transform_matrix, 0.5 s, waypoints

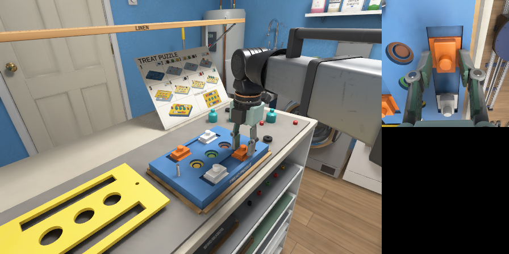R 608 -298 62, 0 0 -100, -100 0 0, 36. Camera 355 143 387, 64 -61 -46, -71 -71 -4
matrix: 0.003 -1.000 0.000 0.608 -1.000 -0.003 0.005 -0.298 -0.005 0.000 -1.000 0.062; gripper: 0.036

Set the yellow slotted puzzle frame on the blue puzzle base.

matrix: -0.273 -0.962 0.002 0.629 -0.962 0.273 0.004 -0.234 -0.004 -0.001 -1.000 0.107; gripper: 0.065
